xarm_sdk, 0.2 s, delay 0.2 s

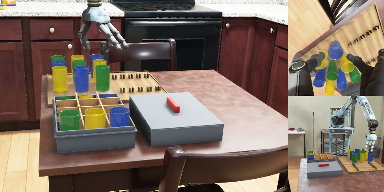R 614 460 897, 4 -1 -100, 97 -25 4, 67, tips 0 -46 175, 30 124 157, 0 44 178, -30 125 157. Camera 1056 -1082 1247, -14 93 -33, 99 16 3
arm.set_servo_cartesian([613.7, 460.1, 897.3, 177.6, 0.2, 75.7])
arm.set_gripper_position(374)
arm.move_thumb(0.0, -46.2, 175.4)
arm.move_index(30.3, 124.3, 157.2)
arm.move_middle(0.0, 44.2, 177.9)
arm.move_ring(-30.3, 124.5, 156.9)

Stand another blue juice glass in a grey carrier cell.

arm.set_servo_cartesian([613.9, 460.5, 892.8, 177.6, -0.3, 75.7])
arm.set_gripper_position(381)
arm.move_thumb(0.0, -47.4, 175.5)
arm.move_index(30.3, 123.6, 158.0)
arm.move_middle(0.0, 44.7, 177.9)
arm.move_ring(-30.3, 124.6, 156.9)
